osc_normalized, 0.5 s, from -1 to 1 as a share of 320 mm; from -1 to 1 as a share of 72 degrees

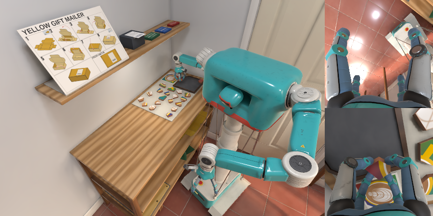R -151 -662 885, -4 14 -99, 67 -73 -13, 34, tips 0 -23 123, 24 0 123, 0 24 123, -22 0 123. L 461 139 952, 0 0 -100, 0 -100 0, 126, tips 0 73 123, 73 0 123, 0 -73 123, -73 0 123. Base. Camera 851 364 1797, -45 -60 -66, -77 63 -5

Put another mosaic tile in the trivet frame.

[-0.353, 0.175, -0.020, 0.036, 0.062, -0.226, 0.69, 0.000, 0.000, 0.000, 0.000, 0.000, 0.000, 0.000, 0.000, 0.000, 0.000, 0.000, 0.000, 0.000, 0.000, 0.000, 0.000, 0.000, 0.000, -1.00, 0.000, 0.000, 0.000, 0.000, 0.000, 0.000, 0.000, 0.000, 0.000, 0.000, 0.000, 0.000, 0.000, 0.000, 0.000]
